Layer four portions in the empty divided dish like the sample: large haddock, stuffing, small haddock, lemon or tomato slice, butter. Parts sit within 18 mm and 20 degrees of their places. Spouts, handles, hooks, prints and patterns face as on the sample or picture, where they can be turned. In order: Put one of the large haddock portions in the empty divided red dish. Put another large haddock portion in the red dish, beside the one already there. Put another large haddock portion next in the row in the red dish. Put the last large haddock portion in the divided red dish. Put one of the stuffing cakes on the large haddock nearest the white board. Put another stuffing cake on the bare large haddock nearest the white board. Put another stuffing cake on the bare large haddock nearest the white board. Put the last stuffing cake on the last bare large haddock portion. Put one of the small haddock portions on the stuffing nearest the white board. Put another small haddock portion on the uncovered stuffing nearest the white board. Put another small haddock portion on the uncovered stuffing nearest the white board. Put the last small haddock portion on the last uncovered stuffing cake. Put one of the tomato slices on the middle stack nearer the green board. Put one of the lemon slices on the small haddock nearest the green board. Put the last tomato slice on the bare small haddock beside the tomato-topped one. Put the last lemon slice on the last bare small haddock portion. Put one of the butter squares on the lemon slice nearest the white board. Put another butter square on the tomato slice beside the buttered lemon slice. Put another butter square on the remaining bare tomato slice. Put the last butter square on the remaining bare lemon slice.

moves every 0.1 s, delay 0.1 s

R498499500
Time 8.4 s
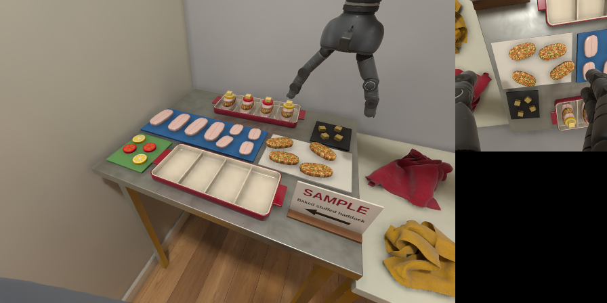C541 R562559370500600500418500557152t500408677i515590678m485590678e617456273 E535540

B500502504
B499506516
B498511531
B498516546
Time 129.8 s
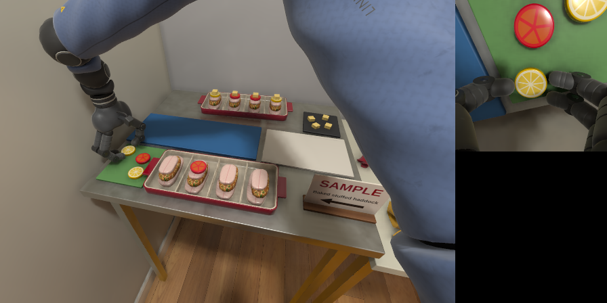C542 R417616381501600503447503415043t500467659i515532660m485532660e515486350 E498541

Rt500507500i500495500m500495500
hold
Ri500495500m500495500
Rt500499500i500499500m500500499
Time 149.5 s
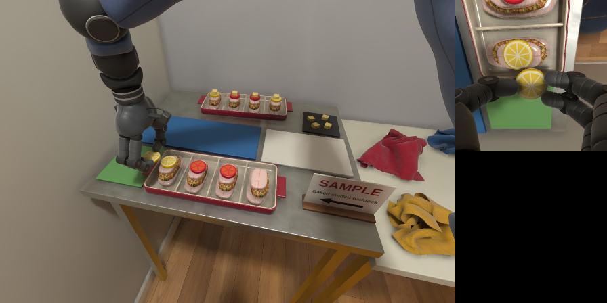C542 R450598354500600503470502405031t500472659i515526660m485525660e549467345 E498541

R552498492e549497496
R551498492499499499500e549498495
R551498491e549499493
R551498491e550499490
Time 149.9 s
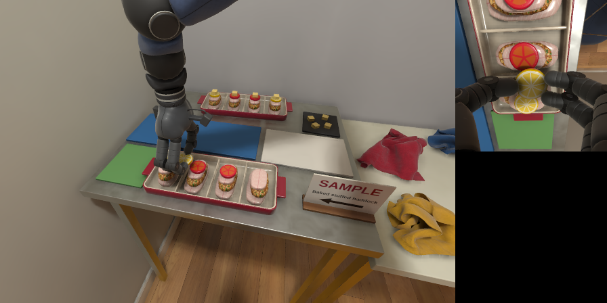C542 R473598351500600502470502405031t500472659i515526660m485525660e571465343 E498541

R552498492499500499500e550500488
R552498492e551501486
R551498492499499499500e551503485
R551499492e551505483
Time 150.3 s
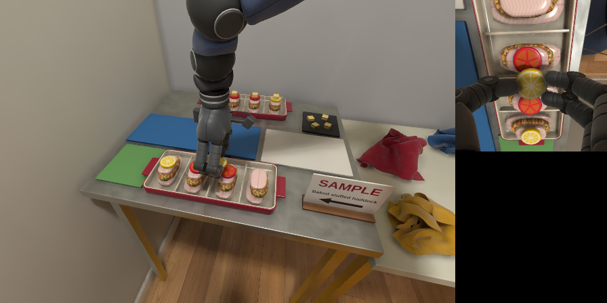C542 R496597348499600501471501404031t500472659i515526660m485525660e593464338 E498541

R550502492e549507483
R545507492e544510486
R533513494499500499500e532512494
R521516496e519512500
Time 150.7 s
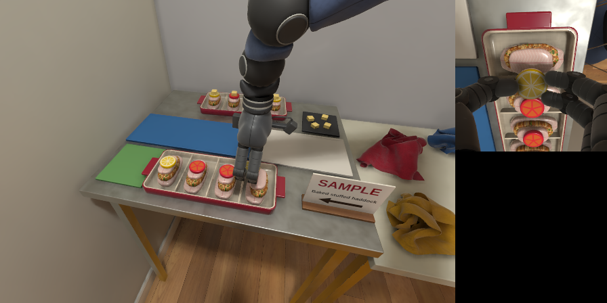C542 R516599346499600501471501404031t500472659i515526660m485525660e614467331 E498541

R510514498
R502508499500499499500
R499503499
hold
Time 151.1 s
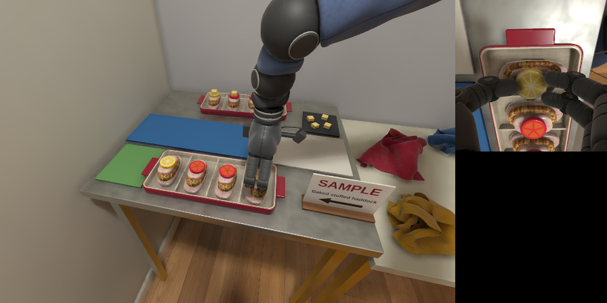C542 R521605345500600500472500404031t500472659i515526660m485525660e618471331 E498541

hold
hold
Ri500499500
Rt500499500i500499500
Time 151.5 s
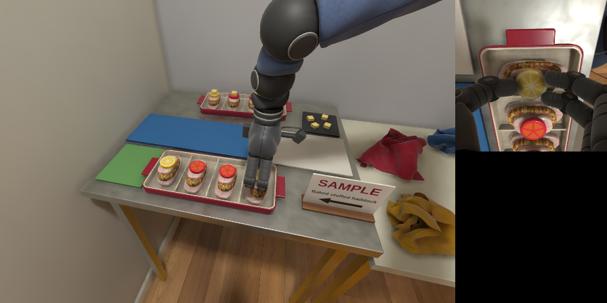C542 R521605345500600500472500404031t500472659i515526660m485525660e618471332 E498541

Rt500498500i500502500m500502500
Rt500497500i500503500m500503500
Rt500496500i500505500m500505500
Rt500496500i500504500m500506500
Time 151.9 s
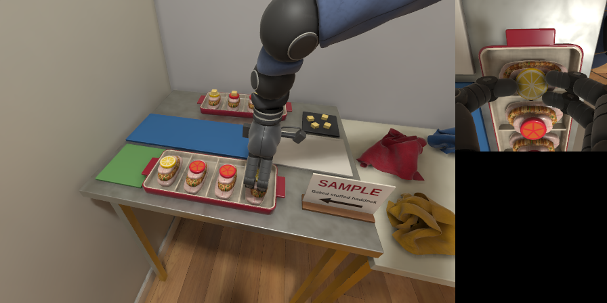C542 R521605345500600500472500404035t500470659i515528660m485527660e618471332 E498541

Ri500503500
hold
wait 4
R499498499
R499497499
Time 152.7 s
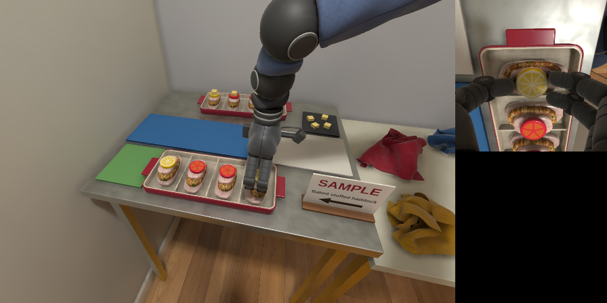C542 R521605345500600500472500404043t500467659i515532660m485532660e618471332 E498541

R499494499
R499490499
R504486504
R512483514
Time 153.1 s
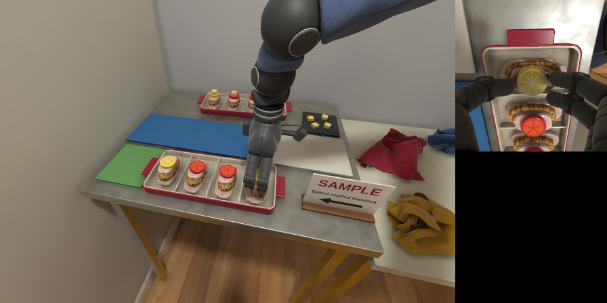C542 R521603345500600500472500404043t500467659i515532660m485532660e619470330 E498541

R521486525500501500500e523502486
R529492534500503500500e525507488
R533498538500506500500e524512492
R533502539500507500500e521513495
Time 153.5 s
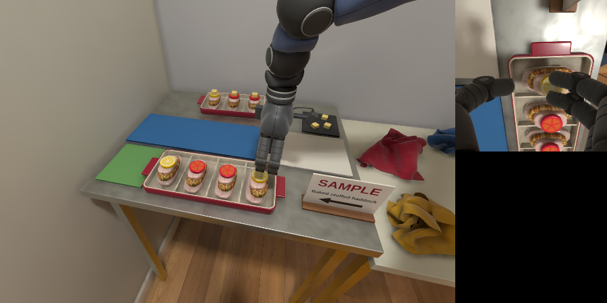C542 R529598356500600500470500404043t500467659i515532660m485532660e627471325 E498541

R533504539501509499500
R533504539501510499500
R533504539501510499500
R534504539501510499500e511511500
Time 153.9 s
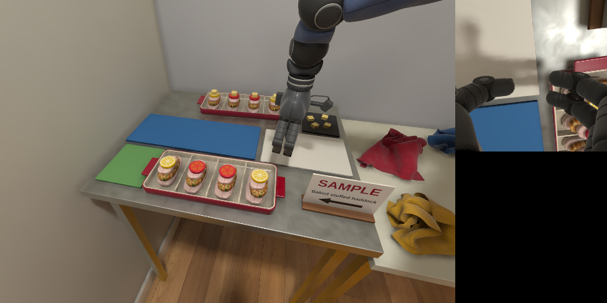C542 R544599373499600499459499409043t500467659i515532660m485532660e635477323 E498541

R533504539501511499500e508509500
R533504539501511499500e507510502
R534504539501511499500e506512504
R534504540502510499500e504511506
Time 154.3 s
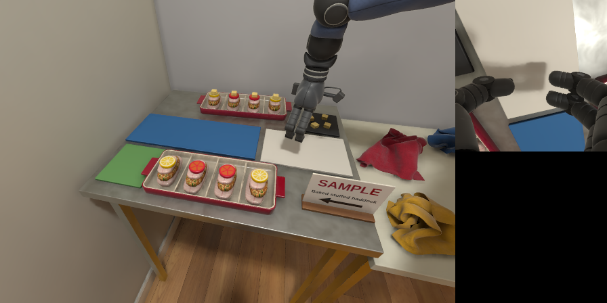C542 R559601390499600499445499417043t500467659i515532660m485532660e639481323 E498541

R533505540502510499500e502511507
R532505539501511499500e501514510
R530507536501511499500e506525513
R526509531501509499500e507526513
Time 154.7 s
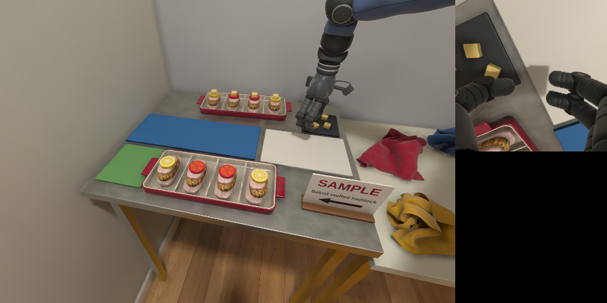C542 R574604407499600499433499426043t500467659i515532660m485532660e641485326 E498541

R518512521501508499500
R509512511501506499500
R502508504501504499500
hold
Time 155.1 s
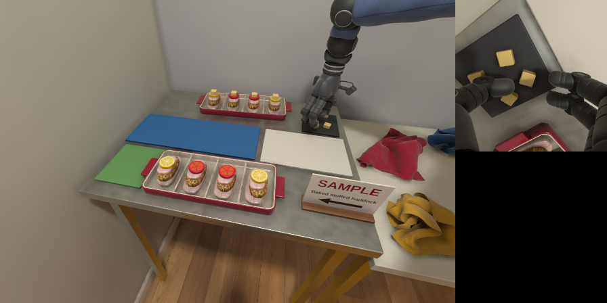C542 R582609417499600499424499435043t500467659i515532660m485532660e642493330 E498541

hold
R499499499
hold
R499502500t500507500i500495500m500495500
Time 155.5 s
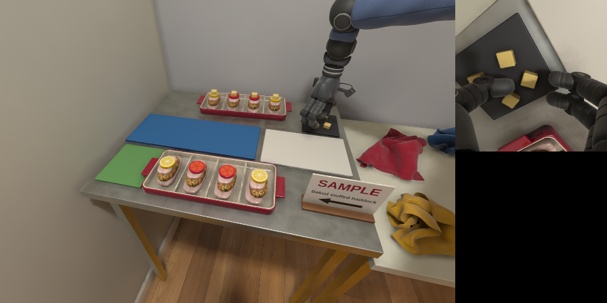C542 R582610418500600500423500436043t500467659i515532660m485532660e642494330 E498541

R499506501500501500500
R500509501500502500500t500505500i500495500m500495500
R500508500501503500500t500499500i500499500m500500501
R499505499t500500499i500499500m500499500
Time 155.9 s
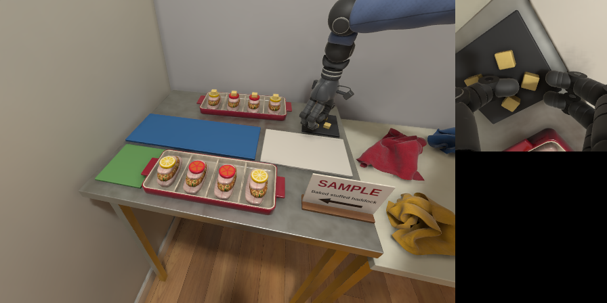C542 R583613418500600500422500437032t500473659i515527660m485528660e642496331 E498541

Rt500498500
Rt500500499i500498499m500498499
R499499499t500501500i500499500m500498500
Ri500499500m500499500
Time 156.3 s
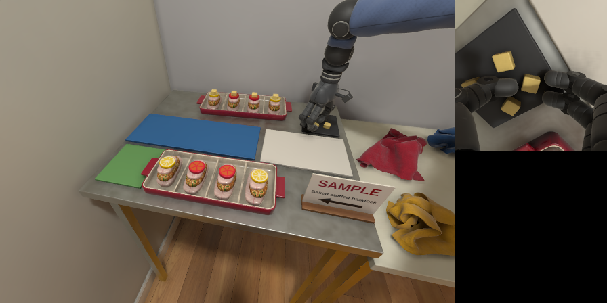C542 R582615418500600500421500438032t500472658i515526660m485526660e643497331 E498541

Rt500507501i500493501m500493501
Rt500500501i500499500m500499500
Rt500501499i500499499m500498499
Rt500503500i500495500m500495500
Ri500495500m500495500
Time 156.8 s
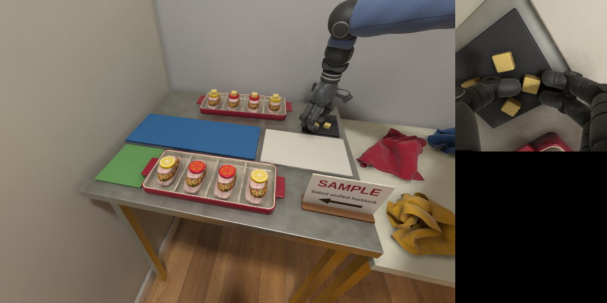C542 R583615418500600500421500438026t500474659i515523660m485523660e643497331 E498541

Rt500504500i500495500m500496500
Rt500499500i500499500m500500499
Rt500501499i500499499m500500499
hold
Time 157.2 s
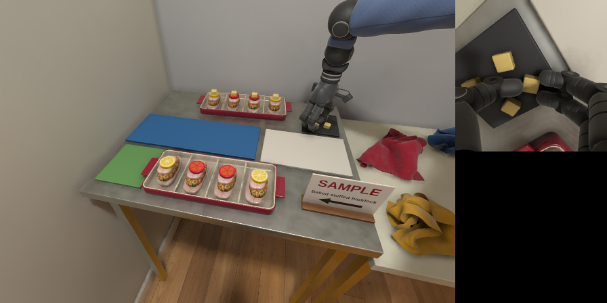C542 R583615418500600500421500438019t500478659i515519660m485518660e643497331 E498541

Rt500502499i500498499m500499500
hold
Rm500499500
Rm500499500
hold
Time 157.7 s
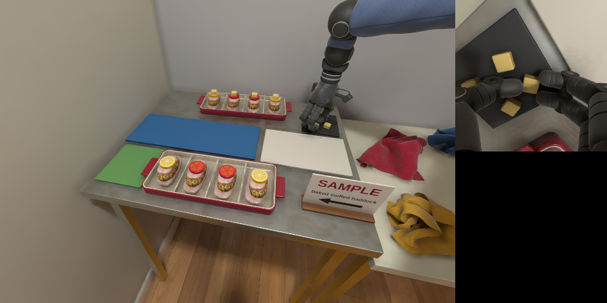C542 R583615418500600500421500438018t500478658i515519660m485518659e643497331 E498541

hold
Rm500499500
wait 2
R499495499
R498490498
R495482495
R491476489e498489495
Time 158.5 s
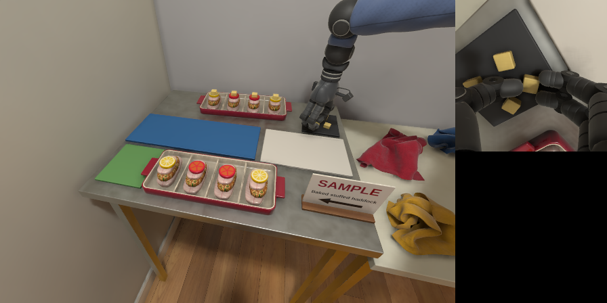C542 R582614418500600501421500438018t500478658i515519660m485517659e643496331 E498541

R481475477500502500500e498487493
R472479467500505500500
R467485462499508500500
R465489460499509500500
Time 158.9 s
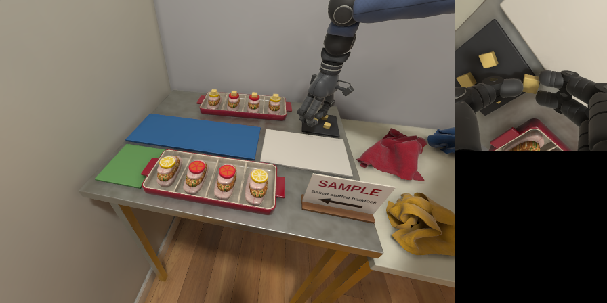C542 R575605409500600501419500441018t500478658i515519660m485517659e644491327 E498541

R464492459499510500500i500498500e498495498
R464492459499512500500t500502500
R464492459499513500500m500499500
R464492459499512500500i500497499
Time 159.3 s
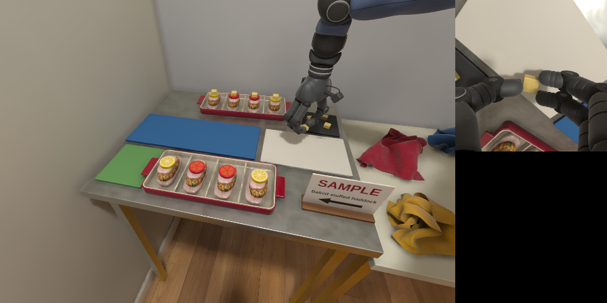C542 R561601393500600501411501454017t500478658i515519660m485517659e643488325 E498541

R465493459499512500500t500502499m500498500e493494502
R465493459499512501500e491492502
R464492459499512501500
R464492459499513500500
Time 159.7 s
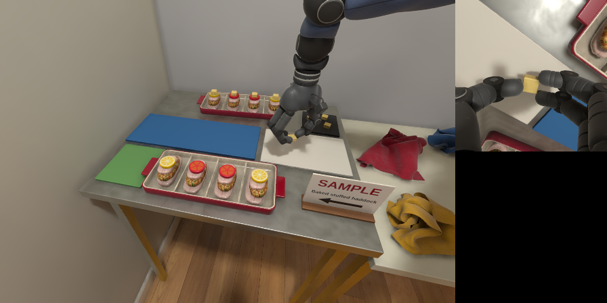C542 R546598375501600501404501471017t500478659i515518660m485517660e639484326 E498541

R463493459499513500500
R463494459499512501500e483491507
R465497460499511501500e482492507
R468502463499510501500e481495510
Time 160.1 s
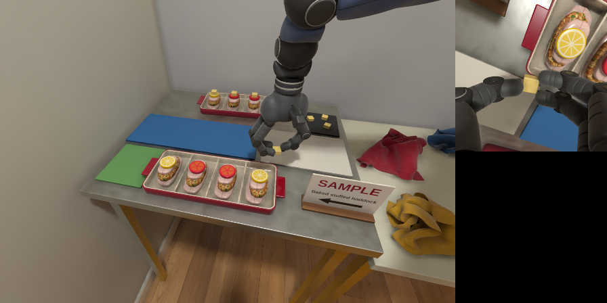C542 R531596358501600501401501489017t500478659i515518660m485517660e632480329 E498541

R474509471499508501500
R482514481499506501500
R491514490
R497509497500501500500
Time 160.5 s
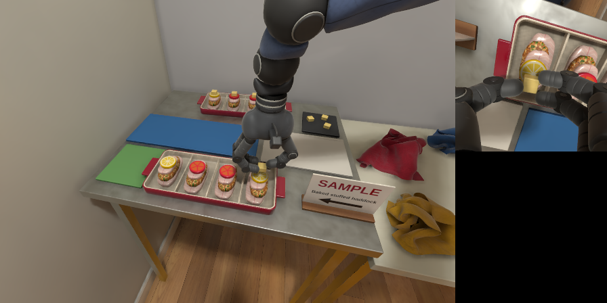C542 R521599346501600501400501501017t500478659i515518660m485517660e623478334 E498541

R499503499500501500500
R498500498
hold
R499499499
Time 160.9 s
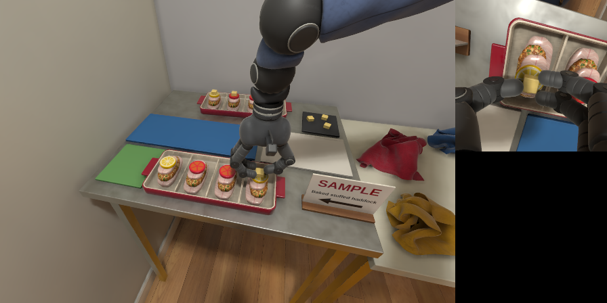C542 R520602345500600500400500503017t500478659i515518660m485517660e622480336 E498541

Ri500498499
Rt500501500i500499500m500499500
R499500499t500499500i500501500m500501500
Rt500498500i500502500m500502500
Rt500496500i500504500m500504500
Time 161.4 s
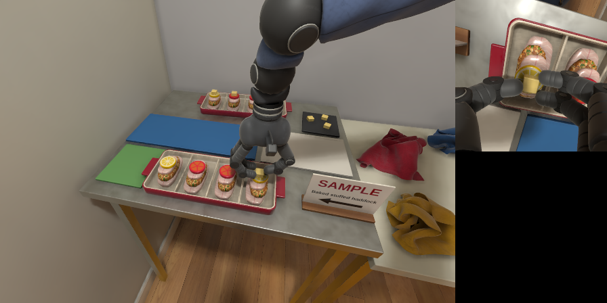C542 R520602345500600500400500503018t500478659i515519661m485517660e622480336 E498541

R499498499t500495500i500505500m500505500
R499496499i500505500m500507500
R499491499t500499500m500505500
R501487500
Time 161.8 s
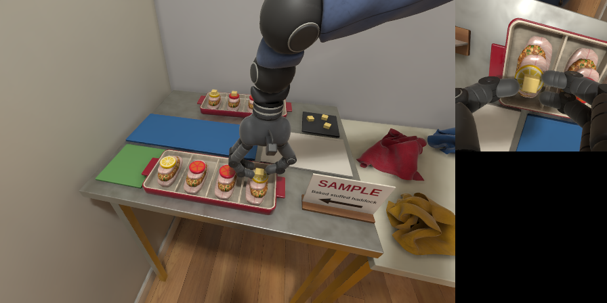C542 R520601345500600500400500503028t500473659i515524661m485523660e622480336 E498541

R509484508
R518483518500499500500e521499484
R527489527500497500500e526504483
R533496532500494500500e528511486
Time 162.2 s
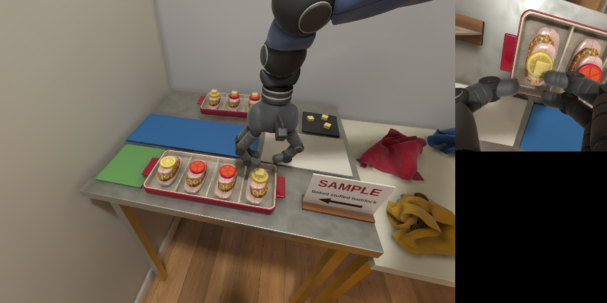C542 R526595351500600500400500501029t500473659i515525661m485525660e628478331 E498541

R535502535500491500500e526514490
R536504535501489499500e523513491
R536505534501487499500e520512492
R535504535501485499500e518512493
